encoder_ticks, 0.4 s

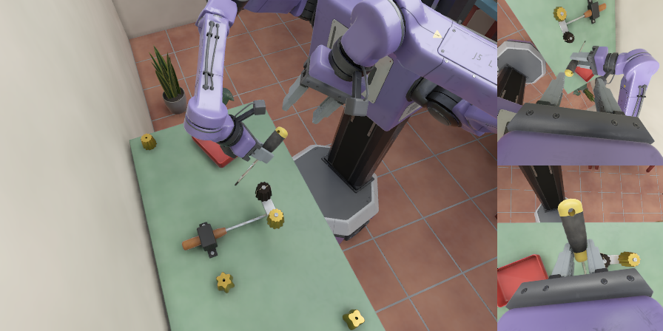R joints 115 6 60 69 12 -105 84, 453 39 169, -53 24 -81, 14 97 20, 27. L joints 146 50 76 114 -25 -95 -43, 411 106 368, 29 -30 -91, 64 -65 42, 56. Torso joints 676. Base. Camera 713 376 823, -27 -43 -86, -81 58 -3
3360,2122,2725,2834,2183,852,3005,27,3711,2617,2912,3340,1769,966,1563,56,676,0,0,2048

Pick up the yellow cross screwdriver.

3365,2140,2728,2808,2338,827,3166,0,3712,2617,2912,3340,1769,965,1563,56,676,0,0,2048
